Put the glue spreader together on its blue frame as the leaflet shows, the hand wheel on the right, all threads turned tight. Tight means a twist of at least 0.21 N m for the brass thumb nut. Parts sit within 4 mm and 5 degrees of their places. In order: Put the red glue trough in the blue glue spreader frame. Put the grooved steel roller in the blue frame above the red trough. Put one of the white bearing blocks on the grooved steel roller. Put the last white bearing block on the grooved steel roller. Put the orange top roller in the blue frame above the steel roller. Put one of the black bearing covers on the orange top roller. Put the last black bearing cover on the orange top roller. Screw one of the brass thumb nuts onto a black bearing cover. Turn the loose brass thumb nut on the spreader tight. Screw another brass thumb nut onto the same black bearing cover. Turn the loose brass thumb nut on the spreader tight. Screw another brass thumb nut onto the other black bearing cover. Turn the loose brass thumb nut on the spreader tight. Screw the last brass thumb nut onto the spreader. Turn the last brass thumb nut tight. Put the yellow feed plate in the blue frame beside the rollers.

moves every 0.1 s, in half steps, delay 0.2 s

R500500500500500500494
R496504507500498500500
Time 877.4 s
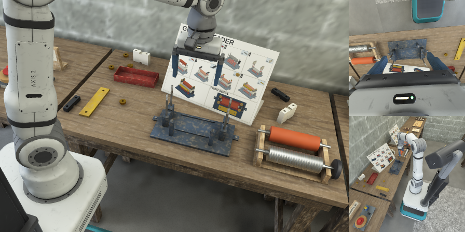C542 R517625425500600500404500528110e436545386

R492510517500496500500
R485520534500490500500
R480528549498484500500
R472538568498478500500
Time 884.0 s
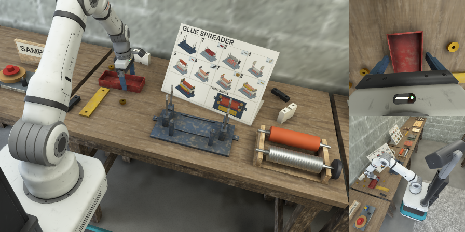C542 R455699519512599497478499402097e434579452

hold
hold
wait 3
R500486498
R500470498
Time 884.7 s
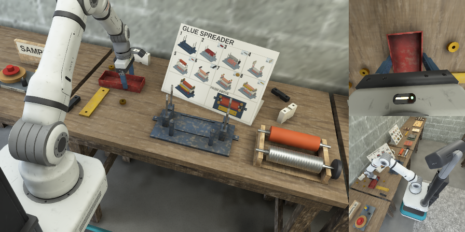C542 R455699519512599497478499402079e434579452

R507446497
R516430493
R540420484
R563422472500502502500
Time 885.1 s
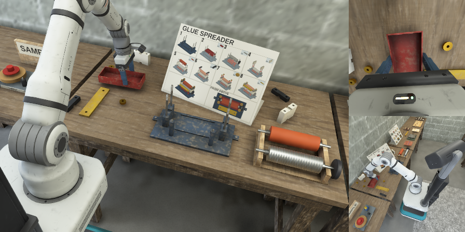C542 R455692519512599497478500402079e434576450

R580430462
R585438456500502500500
R586444451500502500500
R589448447500502500500
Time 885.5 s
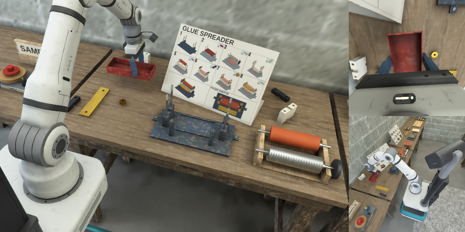C542 R469677513511599497477499403079e438569441

R590454441500502500500
R586458438500502500500
R585460436500502500500
R583460434500502500500
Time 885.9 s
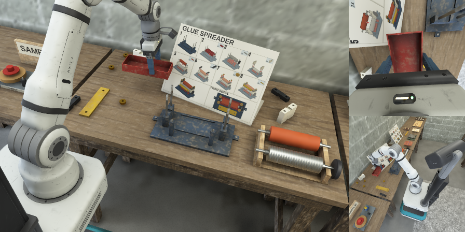C542 R489666500511599497476500403079e445562429

R582464429
R581464427500504500500
R580468423
R578470420
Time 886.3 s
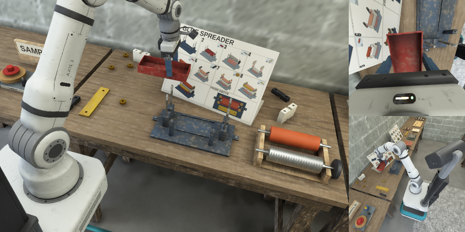C542 R504659488511599497475500403079e449559422

R575474418500502498500
R573476415
R569480412500502500500
R566492410
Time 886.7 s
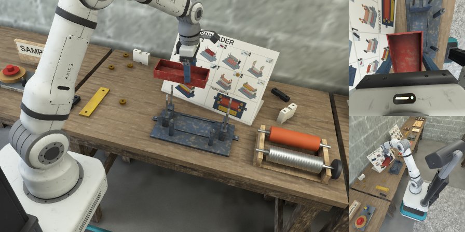C542 R522653469511599498473501404079e454556412

R554518419
R540548437
R522582464
R507600487
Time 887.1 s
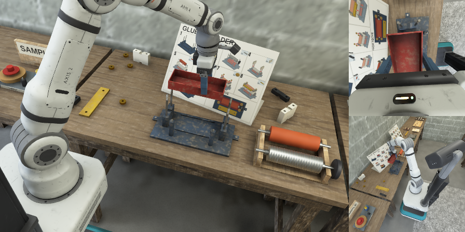C542 R533656453510599498472501404079e459556406

R500594500
R498574502
R498552500
R498534500500502500500
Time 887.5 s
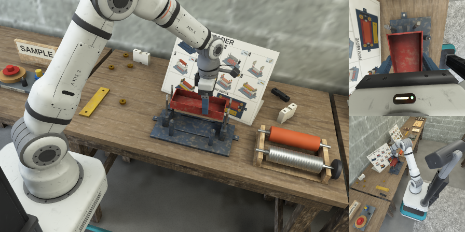C542 R534675452511599497472500404079e466562410

R500518500
R500510500
R500504500
hold
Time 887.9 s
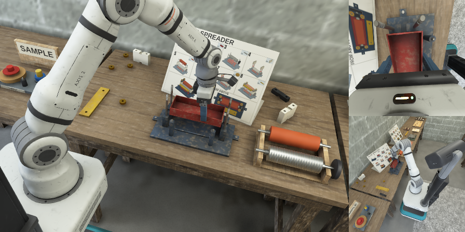C542 R534680452511599497472500404079e468563411

hold
hold
R500500500
hold
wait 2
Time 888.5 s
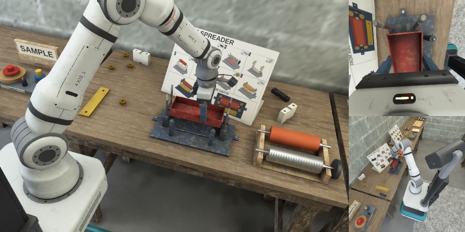C542 R534680452511599497472500404079e468564412

R500504502
R499510504498498498500
R497516504
R498518502
R500526498
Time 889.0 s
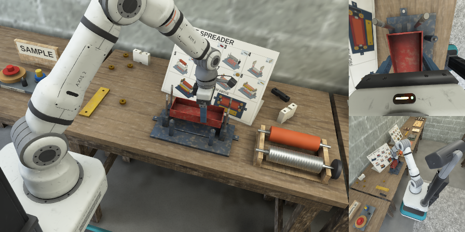C542 R534682452512599496472500404079e469564412

R500534498
R500538500
R500536500
R500532500
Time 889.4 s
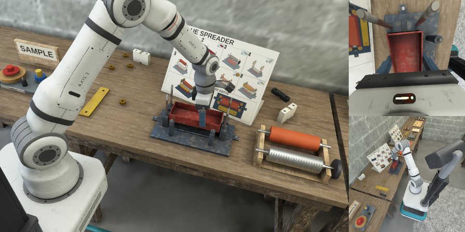C542 R534688452512599496472500404079e471566414

R500526500
R500516500
R498510500
R500506500
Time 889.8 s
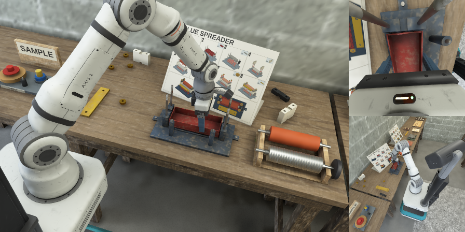C542 R534695452512599496472500404079e474570416

R500504500
hold
hold
hold
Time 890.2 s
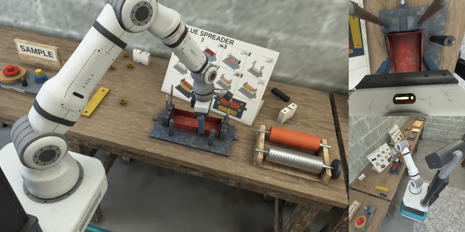C542 R534696452512599496473500404079e475570417

R500500500500500500513
hold
hold
hold
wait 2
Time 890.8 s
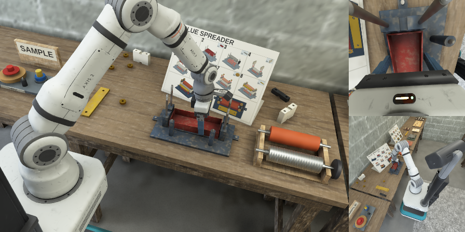C542 R534696452512599496472500404092e475570417

R500478500
R500452498
R500420500
R498402500
R498392500
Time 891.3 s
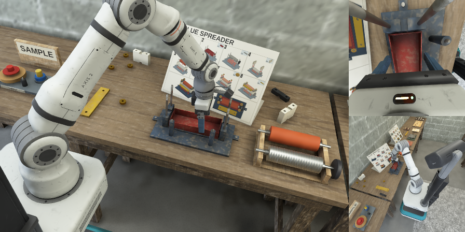C542 R534690452512599496472500404092e471566414

R498390498
R500390498
R502390500
R500392500
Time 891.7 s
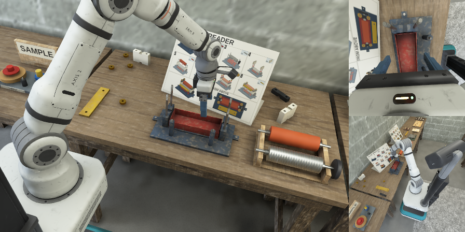C542 R534668452512599497472500404092e462558408

R500396500
R500412500
R500436500
R500466500
